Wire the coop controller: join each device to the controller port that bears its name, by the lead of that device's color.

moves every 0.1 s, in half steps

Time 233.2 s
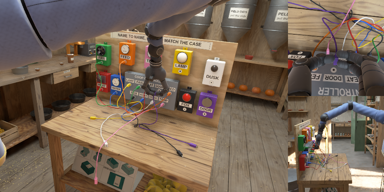C521 R521594498510597523407501537004t500485659i515510659m485514660e538471380

R506496508495502504500
R509492516492504506500
R507492516495504502500
R504496514
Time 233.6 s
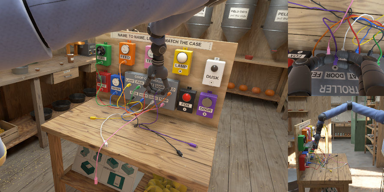C521 R523593501507598519408499539004t500485659i515510659m485514660e536471383

R502496510
R501496508
R501496506
R503498507t500516490i500489495m500486493
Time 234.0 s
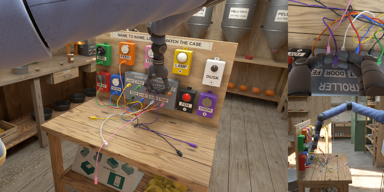C521 R524593503508598519408500539004t500485659i515510659m485514660e536472385

Rt500518488i500488493m500484491
Rt500520487i500486492m500483491
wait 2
R501498506
hold
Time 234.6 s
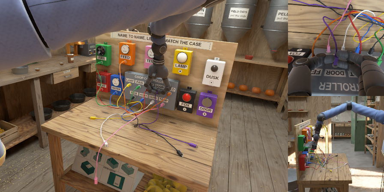C521 R524593503508598519408500539004t500486659i515510659m485514660e535472386

R501496506
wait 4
R501498502
R499498503
R496498502
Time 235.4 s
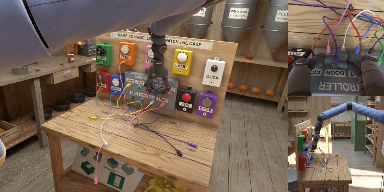C521 R524593503508598519408500539004t500486659i515510659m485514660e536472386

R497494499
hold
R497496499
R498496495
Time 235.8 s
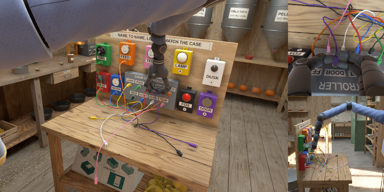C521 R524593503508598519408500539004t500486659i515510659m485514660e536472385

R500496496
R502496499t500518488i500487493
R501496502t500520486i500485492m500482490
hold
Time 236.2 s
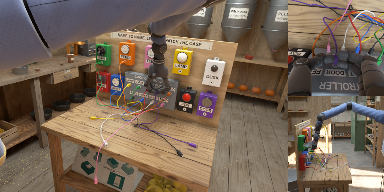C521 R524593503508598519408500539004t500486659i515510659m485514660e536472385

R503498503
R503498501
R499500498
R500500500
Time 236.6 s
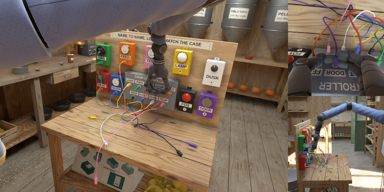C521 R524593503508598519408500538004t500486659i515510659m485514660e536472385

R498498501
R499496503
R500498504
hold
R501500502
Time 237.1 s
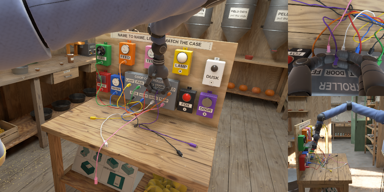C521 R524593503508598519408500539004t500486659i515510659m485514660e536472385

R498502501
hold
R496500500
R497498497
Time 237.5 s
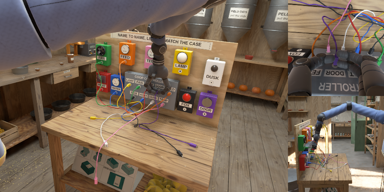C521 R524593503508598519408500539004t500486659i515510660m485514660e536472385

R497498499
R498498501
R499496503
R500496504
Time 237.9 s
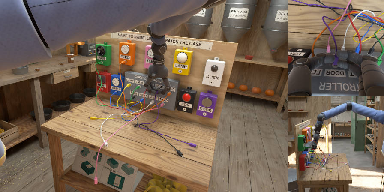C521 R524593503508598519408500539004t500486659i515510659m485514660e536472385

R500498504
R497498503
R495496502
hold
R496494500
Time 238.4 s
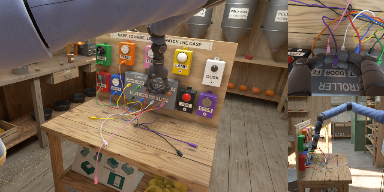C521 R524593503508598519408500539004t500486659i515510660m485514660e536472385

R495494498
R493494499
R494492496
R496492495
